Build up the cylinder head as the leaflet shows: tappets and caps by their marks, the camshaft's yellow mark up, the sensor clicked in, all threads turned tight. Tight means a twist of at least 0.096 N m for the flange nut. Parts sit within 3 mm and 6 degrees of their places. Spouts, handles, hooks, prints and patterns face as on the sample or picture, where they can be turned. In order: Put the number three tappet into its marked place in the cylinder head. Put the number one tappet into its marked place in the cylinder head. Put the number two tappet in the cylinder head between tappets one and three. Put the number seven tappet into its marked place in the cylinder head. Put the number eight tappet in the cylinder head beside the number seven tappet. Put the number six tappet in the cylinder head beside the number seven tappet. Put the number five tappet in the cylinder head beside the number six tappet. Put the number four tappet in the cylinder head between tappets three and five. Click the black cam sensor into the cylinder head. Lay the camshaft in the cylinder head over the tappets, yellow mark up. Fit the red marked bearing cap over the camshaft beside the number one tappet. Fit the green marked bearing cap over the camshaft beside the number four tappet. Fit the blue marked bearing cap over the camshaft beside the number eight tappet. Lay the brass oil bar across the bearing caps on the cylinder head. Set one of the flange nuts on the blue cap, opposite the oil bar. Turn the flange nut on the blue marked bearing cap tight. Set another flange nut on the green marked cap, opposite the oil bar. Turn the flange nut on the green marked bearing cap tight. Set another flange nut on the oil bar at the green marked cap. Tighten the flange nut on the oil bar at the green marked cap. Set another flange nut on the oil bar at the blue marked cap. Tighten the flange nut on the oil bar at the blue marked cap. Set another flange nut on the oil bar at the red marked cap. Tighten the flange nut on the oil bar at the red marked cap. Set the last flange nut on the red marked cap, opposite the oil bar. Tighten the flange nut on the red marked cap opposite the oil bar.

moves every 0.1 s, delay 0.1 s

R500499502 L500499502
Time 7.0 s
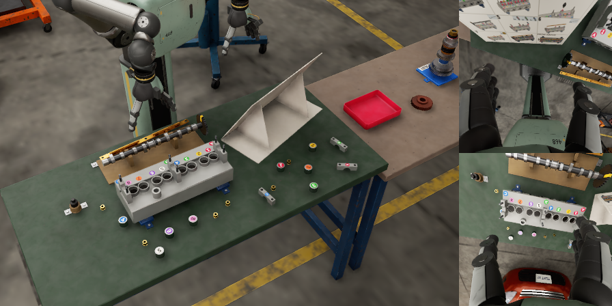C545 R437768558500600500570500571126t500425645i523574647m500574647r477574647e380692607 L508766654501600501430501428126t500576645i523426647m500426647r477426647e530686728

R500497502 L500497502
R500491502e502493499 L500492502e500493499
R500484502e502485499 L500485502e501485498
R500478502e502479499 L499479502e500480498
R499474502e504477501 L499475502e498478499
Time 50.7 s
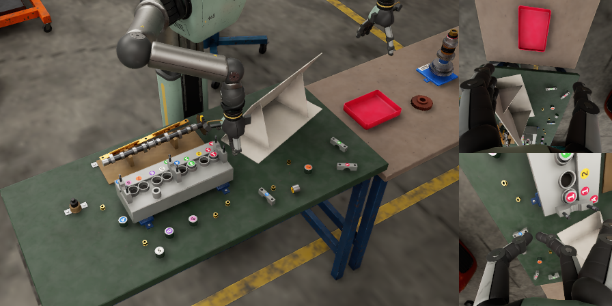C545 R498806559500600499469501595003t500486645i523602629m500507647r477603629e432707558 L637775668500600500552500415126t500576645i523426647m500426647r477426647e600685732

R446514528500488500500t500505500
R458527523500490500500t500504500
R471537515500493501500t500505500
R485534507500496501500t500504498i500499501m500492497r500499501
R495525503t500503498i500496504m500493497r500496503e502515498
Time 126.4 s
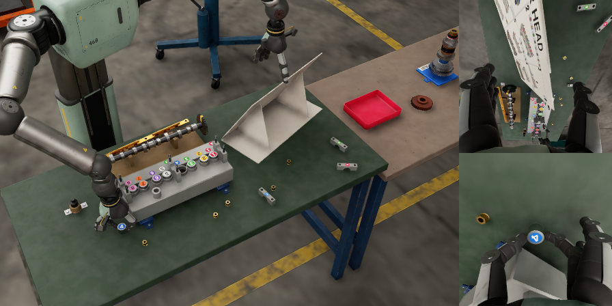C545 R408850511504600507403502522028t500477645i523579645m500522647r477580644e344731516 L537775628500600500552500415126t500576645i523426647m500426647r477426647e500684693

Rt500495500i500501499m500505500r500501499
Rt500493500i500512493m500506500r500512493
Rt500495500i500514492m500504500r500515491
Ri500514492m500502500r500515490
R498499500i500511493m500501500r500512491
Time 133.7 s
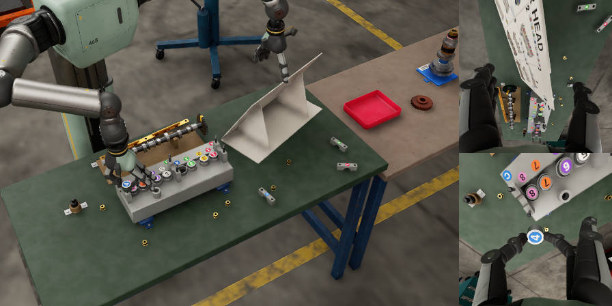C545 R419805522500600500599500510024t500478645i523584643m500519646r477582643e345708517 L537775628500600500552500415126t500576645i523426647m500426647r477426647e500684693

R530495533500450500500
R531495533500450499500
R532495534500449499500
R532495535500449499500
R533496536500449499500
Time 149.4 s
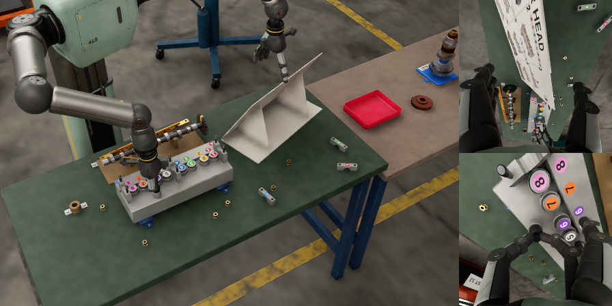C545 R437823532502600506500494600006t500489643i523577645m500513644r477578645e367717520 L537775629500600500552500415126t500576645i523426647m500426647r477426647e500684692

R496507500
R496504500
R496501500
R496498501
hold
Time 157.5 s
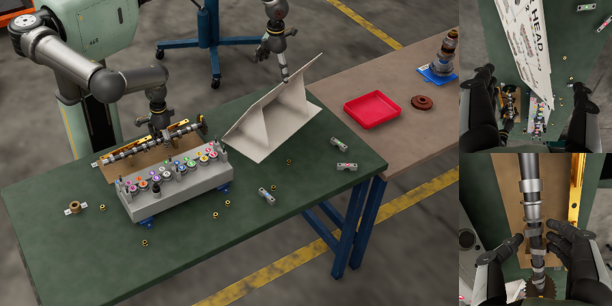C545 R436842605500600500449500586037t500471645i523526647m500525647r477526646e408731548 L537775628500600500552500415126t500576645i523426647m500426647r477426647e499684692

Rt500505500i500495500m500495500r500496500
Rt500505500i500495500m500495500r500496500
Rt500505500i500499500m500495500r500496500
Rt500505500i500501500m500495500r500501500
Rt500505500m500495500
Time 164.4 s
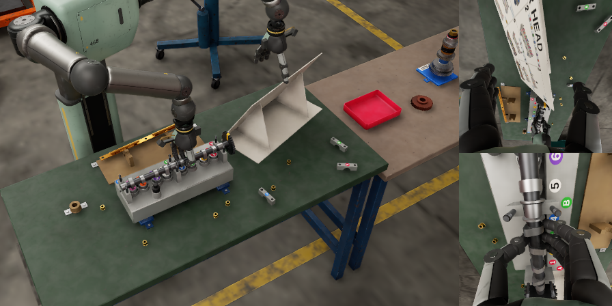C545 R461824561496600500449498586015t500483644i523520647m500516647r477520646e399716539 L537775628500600500552500415126t500576645i523426647m500426647r477426647e499684693

hold
hold
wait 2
R497500500t500519491i500489496m500488495r500489496
Rt500499500i500499500m500499500r500499500
Ri500501500m500501500r500501500
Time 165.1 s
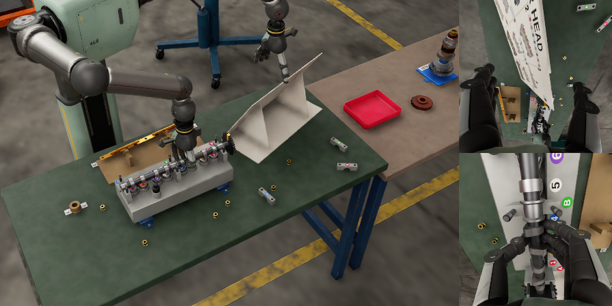C545 R461824561496600500449498586015t500483644i523520647m500516647r477520646e399716539 L537775628500600500552500415126t500576645i523426647m500426647r477426647e499684693

R497499500
Rt500500499i500501500m500501500r500501500
Ri500501500r500501500
Rt500496500i500505500m500505500r500505500
Rt500490501i500509500m500512499r500509500
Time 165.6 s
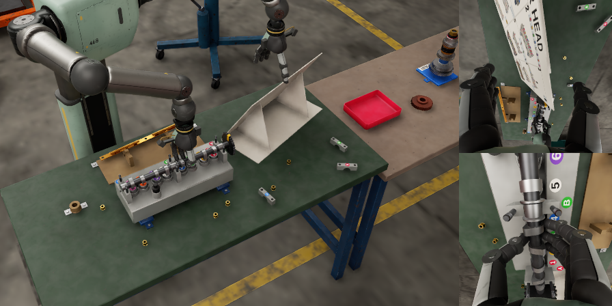C545 R461824561496600500449498586020t500480644i523522647m500518647r477522647e399716539 L537775628500600500552500415126t500576645i523426647m500426647r477426647e499684693

Rt500486501i500510500m500513499r500510500
Rt500490501i500506500r500506500
Ri500502500m500504500r500502500
hold
hold
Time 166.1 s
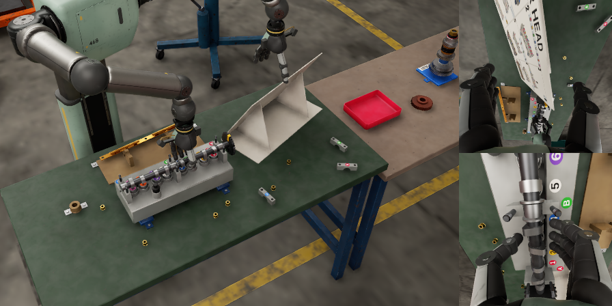C545 R461824561496600499449498586045t500468645i523531647m500531647r477531647e399716539 L537775628500600500552500415126t500576645i523426647m500426647r477426647e499684693

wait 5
R497490499e508493509
R496477498e504486506
R492464492500501500500
R484458483500503500500
R475459468500508500500
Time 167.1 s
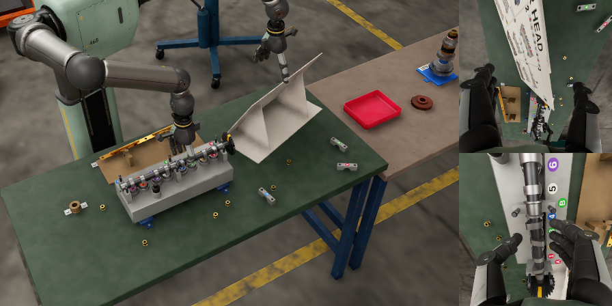C545 R459815560496600500450498587045t500468645i523531647m500531647r477531647e397709538 L537775628500600500552500415126t500576645i523426647m500426647r477426647e499684693

R466465457500512500500
R461472451500515500500e464485482
R460477450499517499500
R460478449499519499500
R459478449500520500500e466486492
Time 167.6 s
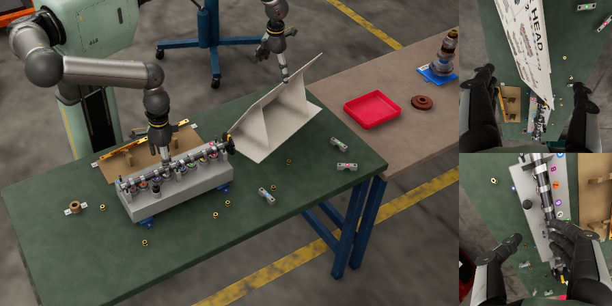C545 R442797538497600500471499596045t500468645i523531647m500531647r477531647e373699526 L537775628500600500552500415126t500576645i523426647m500426647r477426647e499684693

R459479449500520500500e470483497
R460478449499520499500
R459478448499519499500
R459479449500517500500
R461480450500515500500
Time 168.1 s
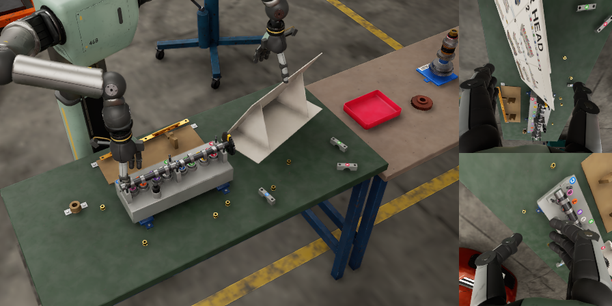C545 R421784510499600500508500600045t500468645i523531647m500531647r477531647e347693522 L537775628500600500552500415126t500576645i523426647m500426647r477426647e499684693

R465482456499511500500e492495502
R473486467499507500500e500494502
R481490479e507496501
R490496490500501500500
R496499497
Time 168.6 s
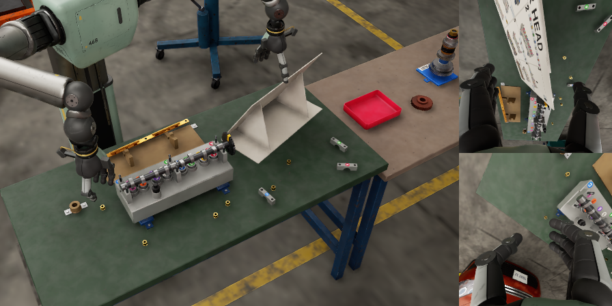C545 R405776490500600500526500596045t500468645i523531647m500531647r477531647e336692522 L537775628500600500552500415126t500576645i523426647m500426647r477426647e500684693

hold
hold
hold
hold
R498501500
R498502500
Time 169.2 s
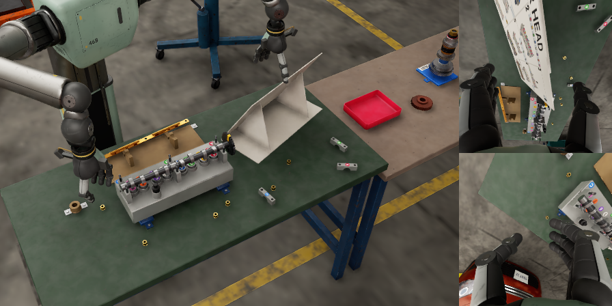C545 R404775489500600500527500596045t500468645i523531647m500531647r477531647e336692522 L537775628500600500552500415126t500576645i523426647m500426647r477426647e499684693

hold
hold
hold
B502502500
B506507500
B513516500
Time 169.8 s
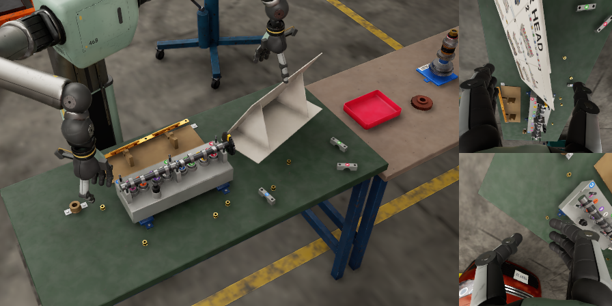C545 R404776489500600500527500596045t500468645i523531647m500531647r477531647e337692522 L537775628500600500552500415126t500576645i523426647m500426647r477426647e500684693

B520524499
B527532499
B533538500
B537543500
B539546499
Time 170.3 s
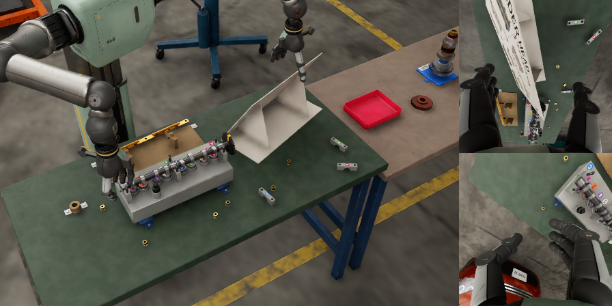C545 R422776490500600500527500596045t500468645i523531647m500531647r477531647e356692523 L555775630501600500552500415126t500576645i523426647m500426647r477426647e519684694

B542549499
B544550499
B544550499
B542549500
B539547500
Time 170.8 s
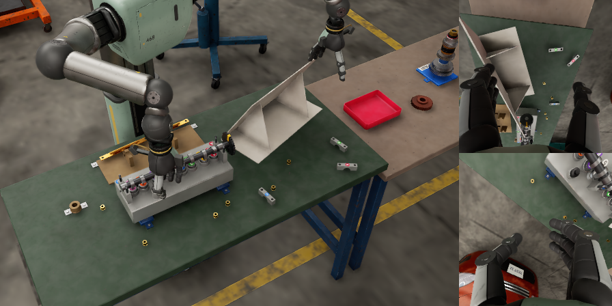C545 R457776493500600500527500596045t500468645i523531647m500531647r477531647e392692526 L591776631500600500552500414126t500576645i523426647m500426647r477426647e554685695

B534541499
B530535499
B525529500
B518521500
B512514500
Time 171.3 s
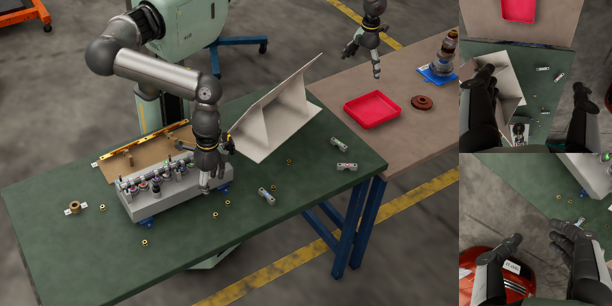C545 R485776496500600500527500596045t500468645i523531647m500531647r477531647e419692529 L619775634500600500552500414126t500576645i523426647m500426647r477426647e582685698

hold
hold
hold
hold
hold
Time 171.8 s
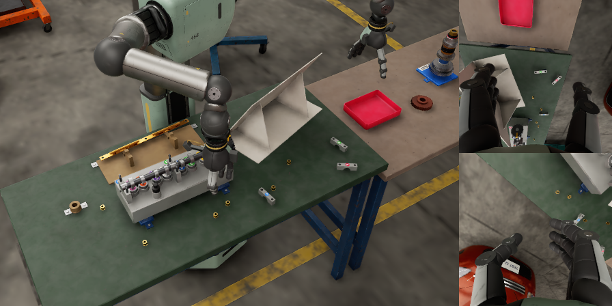C545 R489776496500600500527500596045t500468645i523531647m500531647r477531647e424692529 L623775634500600500551500414126t500576645i523426647m500426647r477426647e586685698

hold
hold
hold
hold
hold
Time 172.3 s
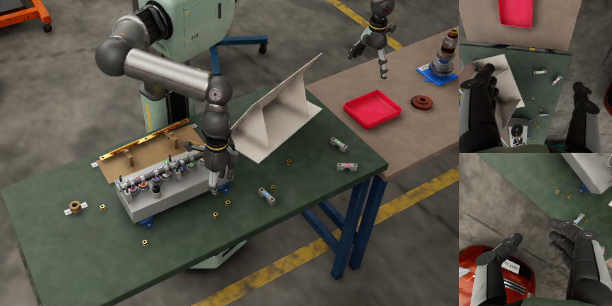C545 R490776495500600500527500596045t500468645i523531647m500531647r477531647e425692529 L623776634500600500552500414126t500576645i523426647m500426647r477426647e587685698

hold
Lr500496498
Lr500487494
Lr500482490
Lr500477485
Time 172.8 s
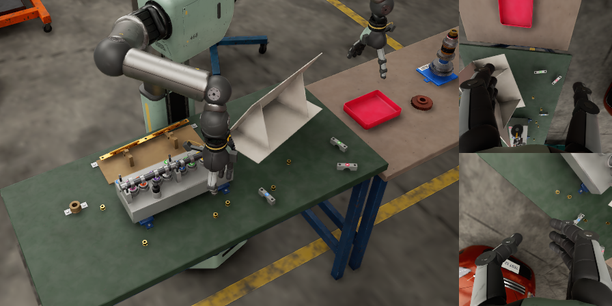C545 R489776495500600500527500596045t500468645i523531647m500531647r477531647e424692529 L623775634500600500552500414126t500576645i523426647m500426647r477422645e587685698

Lr500484489
Lr500488491
Lr500495496
Lr500497498
Lt500499500i500501500m500501500
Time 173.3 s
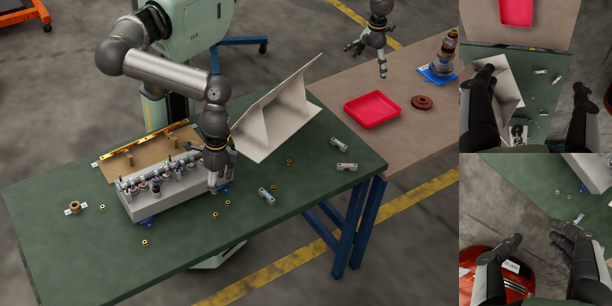C545 R489776495500600500527500596045t500468645i523531647m500531647r477531647e424692529 L623775634500600500552500414126t500576645i523426647m500426647r477398630e587685698

L499494499t500495500i500505500m500505500
L497490496t500492500i500508500m500508500
L495498487500499500500t500490500i500510500m500510500
L493512478500496500500t500490500i500510500m500510500
L491528470500490500500t500491500i500511500m500511500
